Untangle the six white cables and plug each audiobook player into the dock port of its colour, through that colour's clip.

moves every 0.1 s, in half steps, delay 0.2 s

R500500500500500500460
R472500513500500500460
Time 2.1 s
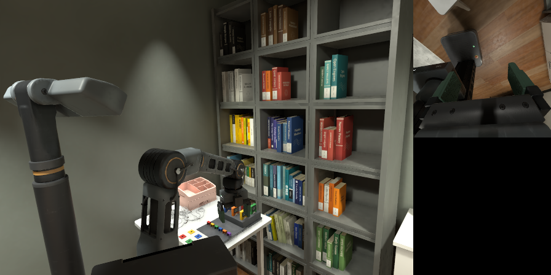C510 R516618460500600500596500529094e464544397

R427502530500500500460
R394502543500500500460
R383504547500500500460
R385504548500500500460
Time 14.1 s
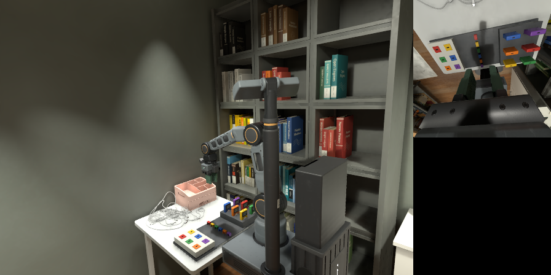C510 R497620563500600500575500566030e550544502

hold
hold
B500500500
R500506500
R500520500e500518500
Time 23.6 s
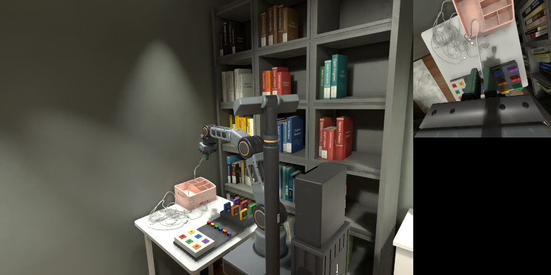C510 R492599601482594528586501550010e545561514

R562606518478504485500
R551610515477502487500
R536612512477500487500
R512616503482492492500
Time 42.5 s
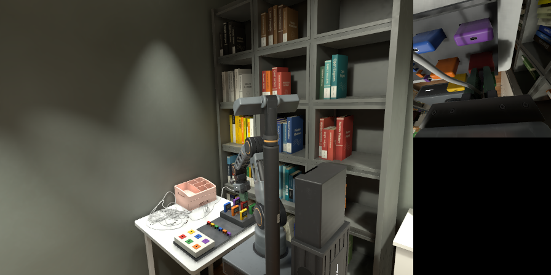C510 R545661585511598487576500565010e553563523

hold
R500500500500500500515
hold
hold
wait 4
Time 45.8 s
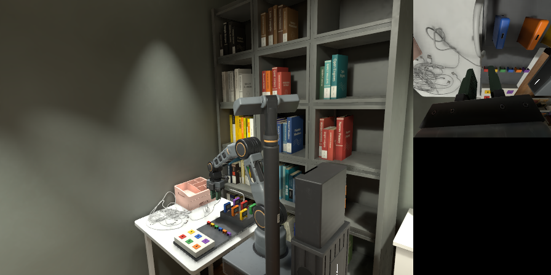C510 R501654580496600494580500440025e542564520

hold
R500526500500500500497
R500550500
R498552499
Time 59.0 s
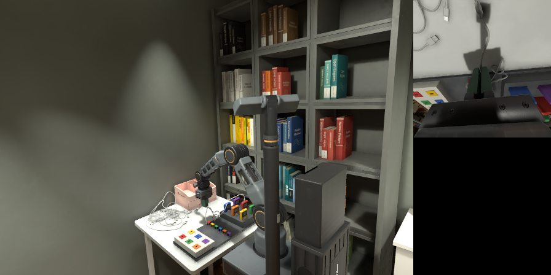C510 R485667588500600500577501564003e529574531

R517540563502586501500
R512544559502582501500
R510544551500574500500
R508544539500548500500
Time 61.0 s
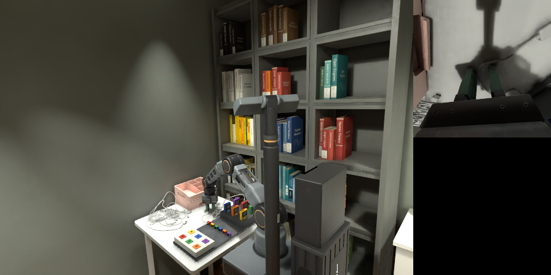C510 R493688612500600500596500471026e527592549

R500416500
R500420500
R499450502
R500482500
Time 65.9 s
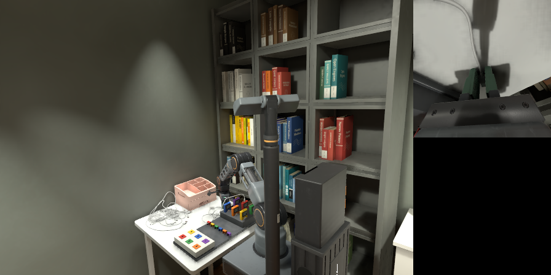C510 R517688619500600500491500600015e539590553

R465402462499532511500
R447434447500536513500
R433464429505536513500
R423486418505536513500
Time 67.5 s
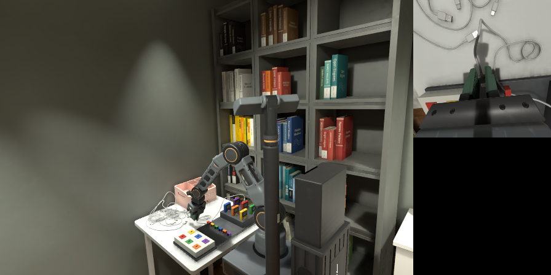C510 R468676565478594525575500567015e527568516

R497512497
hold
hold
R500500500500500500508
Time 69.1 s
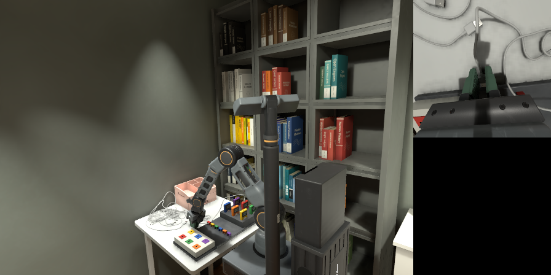C510 R467685562478594526575500566015e521571518

R512490488495500496500
R513490486489500490500
R514494484483500485500
R515494483480500482500
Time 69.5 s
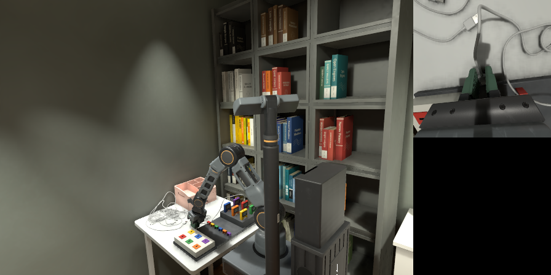C510 R469684560479595525576500565016e523570517

R515496483476500480500
R514496484476500480500
R510498487478500481500
R510500489481500484500
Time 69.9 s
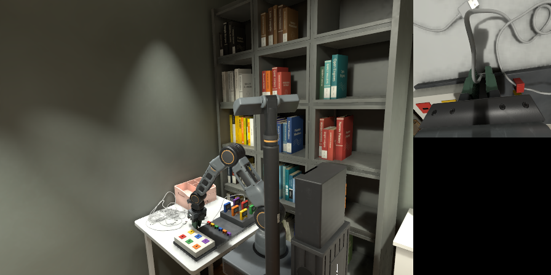C510 R471682557489598513576500565016e523570518

R506500492487500490500
R505500494
R504500495
hold
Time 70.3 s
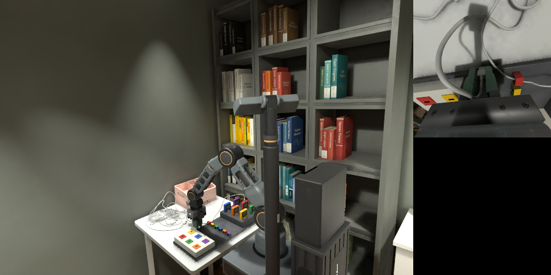C510 R473682555499600500576500565016e521572519

hold
R501500498500500500490
R499500502
R488498516
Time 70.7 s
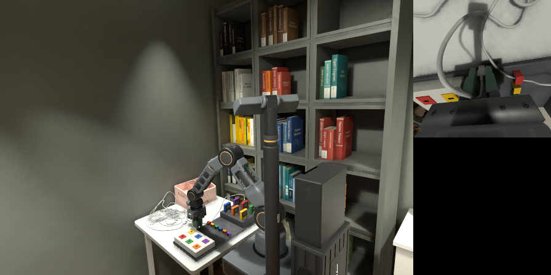C510 R473682555500600500576500565015e521572519

R475498530
R477498525500500500500
hold
hold
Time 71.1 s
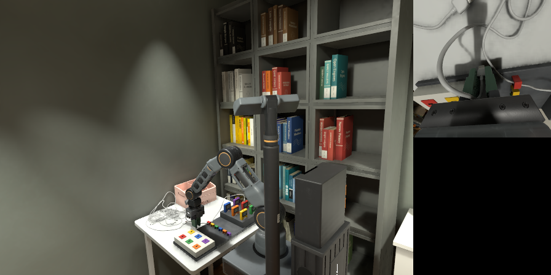C510 R470682559500600500576500565015e520573521

hold
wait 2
R500506500500500500509
R500512500
R500514500
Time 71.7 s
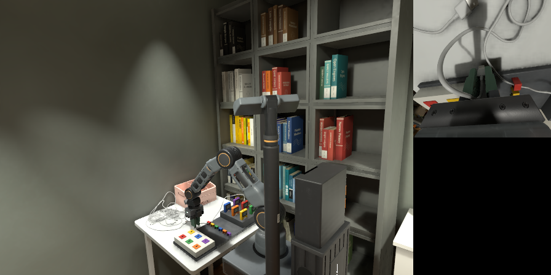C510 R470682559500600500576500565015e519574522

R500514500
hold
hold
hold
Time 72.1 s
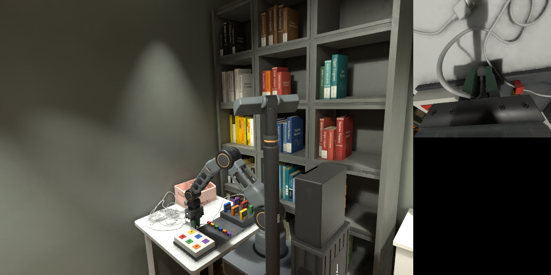C510 R470684559500600500576500565016e518575522

R502504501500500500490
R502498501
R502482501
R500464500
R500452500
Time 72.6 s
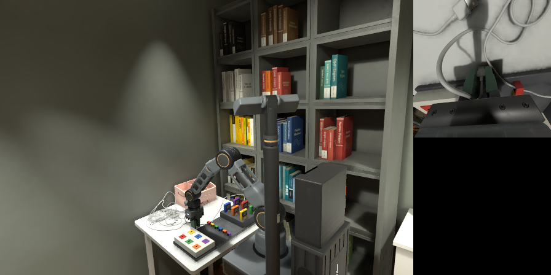C510 R470684559500600500576500565015e519575522

R500454500
R500472500
R500490500
hold
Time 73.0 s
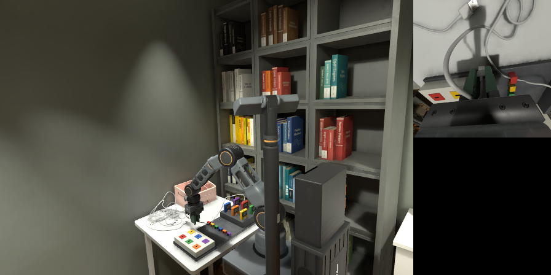C510 R470676559500600500576500565015e522572520

hold
R497448503500502500500
R494396508500504500500
R493368510500506500500
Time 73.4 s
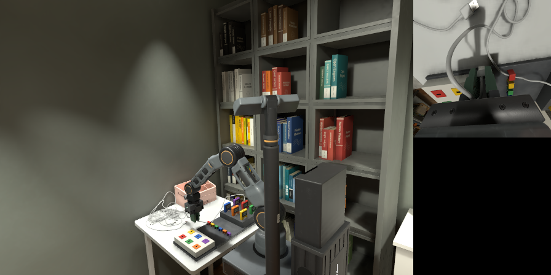C510 R470674559500600500576500565015e523571519

R493370510500506500500
R490372508504504506500
R486370507509504513500
R480372504512504517500
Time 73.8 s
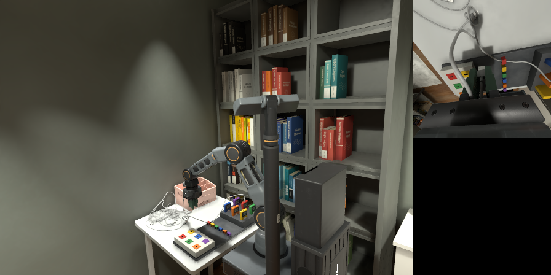C510 R468651561500600500578500563015e530565514

R476374504514504517500
R469374501515502520500
R457382493514502522500
R436416472509496518500
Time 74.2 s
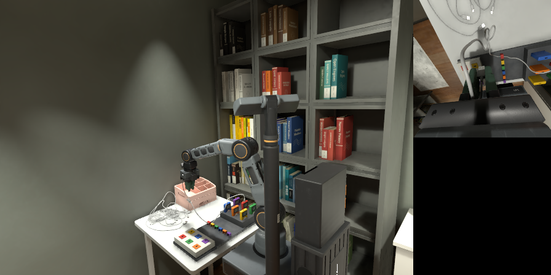C510 R465624562489599508579504561015e537561508

R417456451504490511500
R405490429500484504500
R406508417497480501500
R410520410496480498500
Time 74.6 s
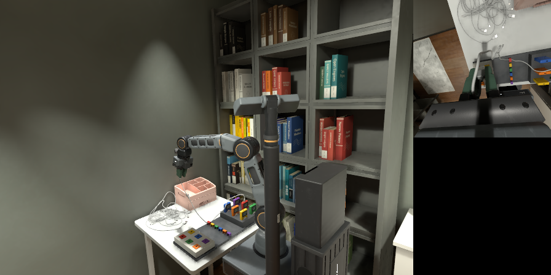C510 R453606556477596515577509563015e537561505

R411530406495480496500
R417540408494480493500
R421550413493482490500
R430564419493484486500
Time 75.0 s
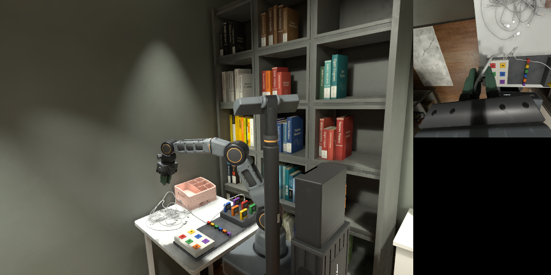C510 R434609538477597509568509573015e525565504

R435578421494488484500
R443590427494490480500
R452596436495492478500
R471604453497498483500
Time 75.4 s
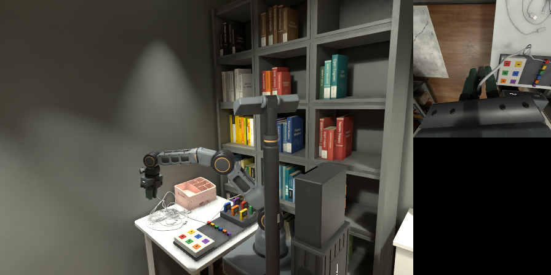C510 R419622520486599503560506580015e509575502

R497606472499504488500
R545588499498510495500
R583568521499514497500
R610544538500518500500
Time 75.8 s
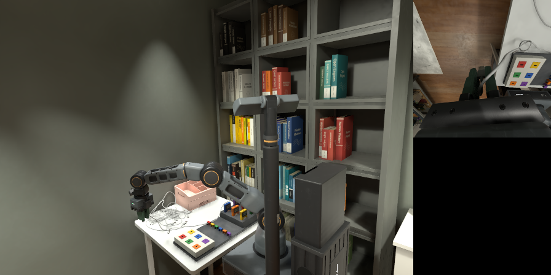C510 R413643510499600501559500581015e498586499

R617534543500520500500
R617528543500522500500
R612526543500520500500
R588530534501514498500
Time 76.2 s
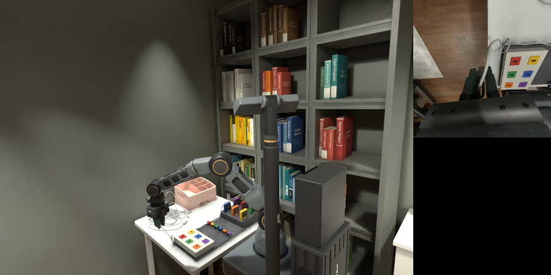C510 R432654516499600501568500573015e511574501

R564536523
R543542516501502498500
R533540511
R519526507
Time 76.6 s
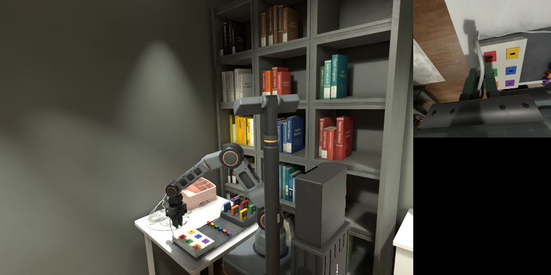C510 R451661524499600501576500566015e521567503

hold
hold
hold
hold
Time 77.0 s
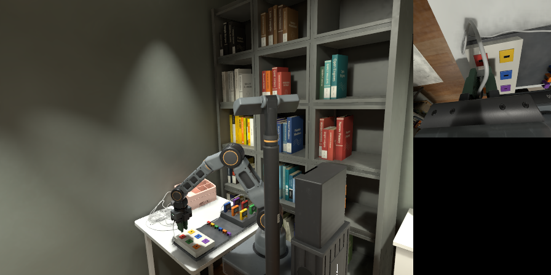C510 R456666525499600501576500565015e522567504

R499508502494500508500
R498516504487500514500
R500520504484500519500
R501518503485500517500
R499516502490500511500
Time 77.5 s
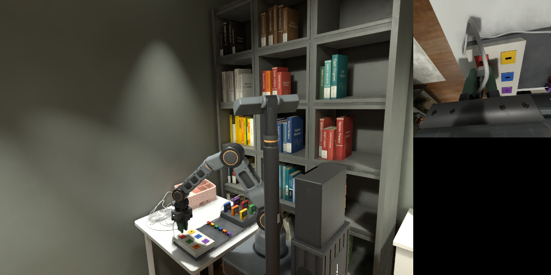C510 R455668526494600497575506565015e522567505

R499514502
hold
hold
hold
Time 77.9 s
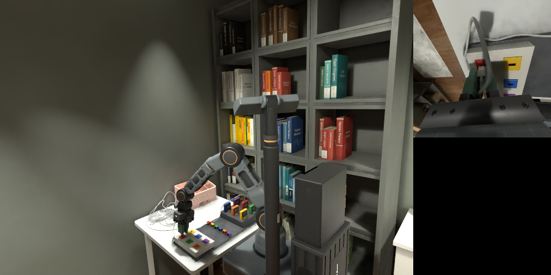C510 R455672526486598490575517564015e522567507

R500506500
R500510500
R500510500
R500506500
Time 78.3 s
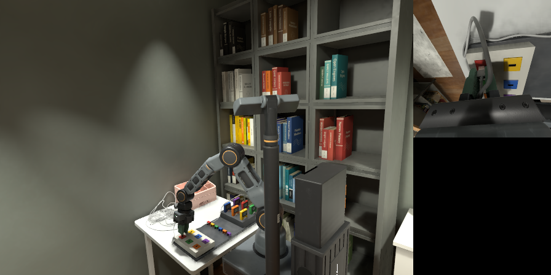C510 R455672526486599490574517564015e522568507

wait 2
R501506498
R502506496
hold
R504506495
R505504494
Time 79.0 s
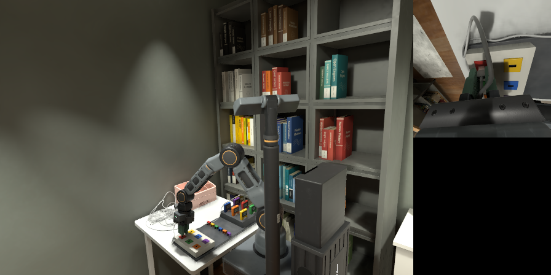C510 R455672526486599490574517564015e522568507

R505504494
hold
hold
R503502497
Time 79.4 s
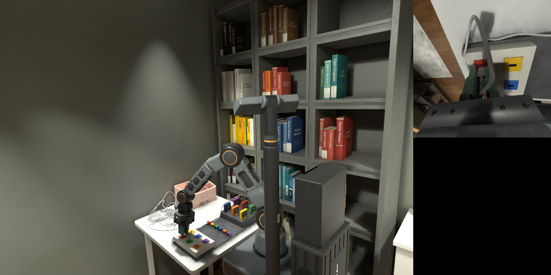C510 R456673526486598490574517565015e522567507

R504504500
R504504502
R505504504
R503504503506500492500
R500506500512500484500
R498506499516500481500
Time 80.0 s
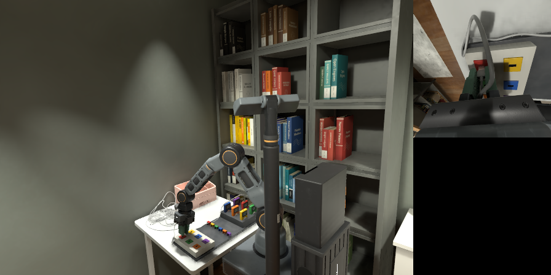C510 R456673526486598490574518565015e522567507

R498506499515500483500
R500506500510500489500
hold
R502500501
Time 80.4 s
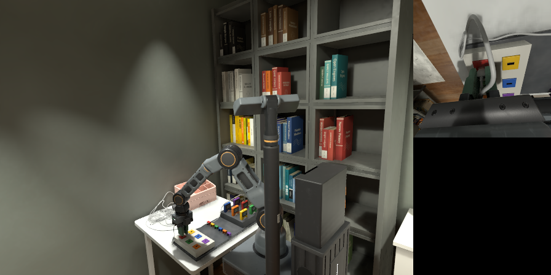C510 R455673526497600500575502566015e519569505

hold
R502500501
R502504501
R502508501
R502512501
R502512501
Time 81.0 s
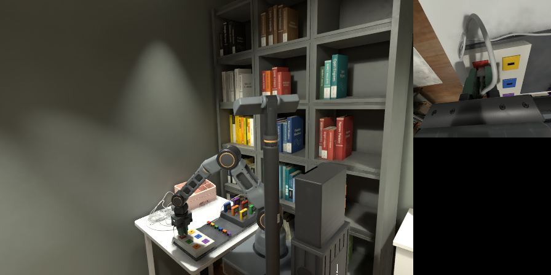C510 R455674526499600501576500566015e518569505

R502514501
R502518501
R502520501
R502520501
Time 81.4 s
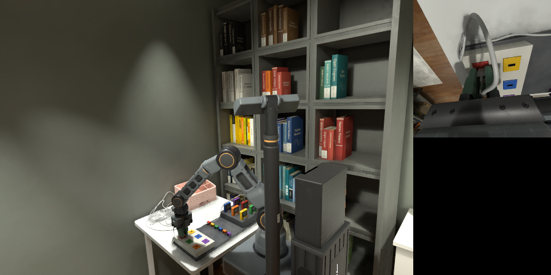C510 R455675526499600501576500565015e517570505

hold
hold
R502512501
R502508501
R502502501
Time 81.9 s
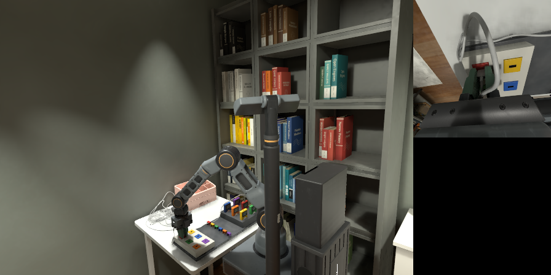C510 R455676526499600501576500565015e517570505

R502498501
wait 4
R500500500500500500515
hold
hold
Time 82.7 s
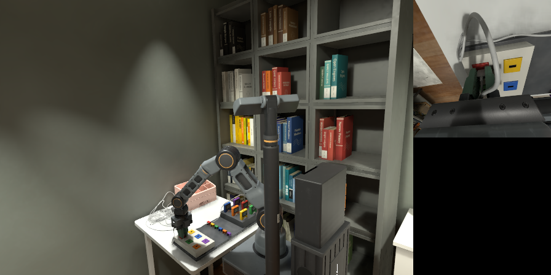C510 R455676526499600501576500566015e517570505

hold
hold
hold
hold
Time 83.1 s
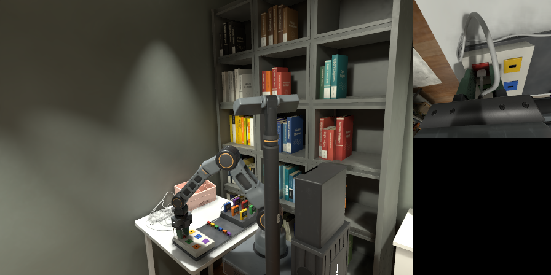C510 R455676526499600501576500566030e517570505

hold
R500462500
R500424504500500500493
R495406520
R487416542502500501500
R477442573505498504500
